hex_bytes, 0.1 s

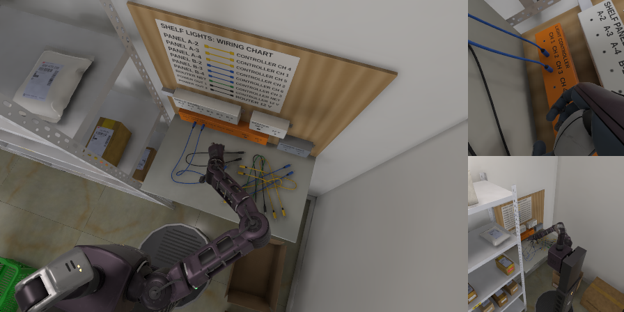R -55 1026 369, 32 90 30, -39 -17 91, 17, tips 14 18 91, 14 59 91, 5 37 62, -8 34 55, -18 33 50. Base. Camera 1977, 1 94 33, 100 -1 0

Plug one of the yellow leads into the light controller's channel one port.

75B71A88986B87B8E0CE68058107FF800800800800800800800800800800800800800800800
